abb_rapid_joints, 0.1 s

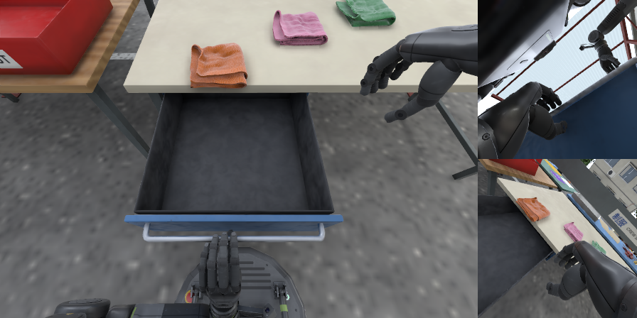R joints 113 73 -61 133 88 -82 41, 441 -233 928, 8 3 -100, 93 35 8, 43, tips 15 18 124, 21 76 125, 4 76 126, -13 76 122, -28 78 109. L joints 16 22 -90 104 -141 -96 95, 249 16 738, 97 0 22, 22 0 -97, 35, tips 15 -22 124, 21 -72 126, 4 -72 125, -13 -73 122, -28 -74 109. Torso joints 108. Base. Head 0 45. Camera 214 -1 1151, 47 0 -88, 0 -100 0
T_ROB_R: MoveAbsJ [113.0,73.0,-61.3,132.8,87.8,-82.1,41.2], vmax, fine, tool0;
T_ROB_R: g_MoveTo 43.4;
T_ROB_R: Set_thumb [15.0,17.7,124.3];
T_ROB_R: Set_index [20.9,76.1,125.1];
T_ROB_R: Set_middle [3.9,76.1,125.5];
T_ROB_R: Set_ring [-12.7,76.1,121.6];
T_ROB_R: Set_little [-27.8,78.2,109.2];
T_ROB_L: MoveAbsJ [15.7,22.4,-90.4,104.5,-141.1,-96.2,94.7], vmax, fine, tool0;
T_ROB_L: g_MoveTo 34.6;
T_ROB_L: Set_thumb [14.6,-22.3,124.1];
T_ROB_L: Set_index [21.5,-71.7,126.0];
T_ROB_L: Set_middle [4.0,-72.1,125.4];
T_ROB_L: Set_ring [-12.9,-72.6,121.8];
T_ROB_L: Set_little [-27.6,-74.1,109.2];
Set_torso [107.6];
Set_base [0.0,0.0,0.0];
Set_head [0.0,45.0];

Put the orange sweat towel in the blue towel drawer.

T_ROB_R: g_MoveTo 43.7;
T_ROB_R: Set_thumb [15.0,17.6,124.3];
T_ROB_R: Set_index [20.7,76.6,124.9];
T_ROB_R: Set_middle [4.0,76.3,125.3];
T_ROB_R: Set_little [-28.1,77.7,109.3];
T_ROB_L: MoveAbsJ [13.8,22.7,-91.4,105.8,-141.3,-96.4,93.7], vmax, fine, tool0;
T_ROB_L: Set_thumb [14.8,-23.0,123.7];
T_ROB_L: Set_index [21.5,-71.6,126.0];
T_ROB_L: Set_ring [-12.8,-73.3,121.6];
T_ROB_L: Set_little [-27.9,-73.9,109.3];
Set_base [-0.2,0.0,0.0];
